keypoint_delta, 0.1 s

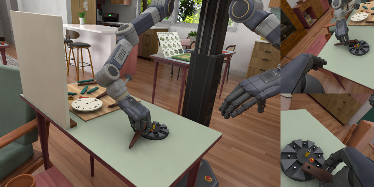R 25 405 651, 10 99 6, 89 -6 -45, 22, tips 15 28 124, 24 64 126, 6 65 125, -10 40 63, -21 39 57. L 308 233 515, -3 97 26, 99 0 13, 96, tips 15 12 123, 21 -106 124, 4 -106 125, -13 -107 122, -28 -104 102. Base. Camera 1217, 2 37 93, 100 -6 0

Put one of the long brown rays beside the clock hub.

R508498490502499487472502494t501515496i499491497m500493498r500500498l501501498 L500500500 B500500500
